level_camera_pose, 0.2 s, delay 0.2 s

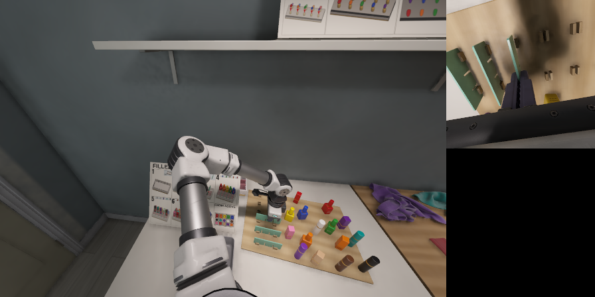R 215 651 379, 0 100 0, 25 0 97, 2. Base. Camera 711, 0 57 82, 100 0 0
R554663345500600500525500597002 B500500500

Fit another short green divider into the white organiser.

R553641347500600500528500596000
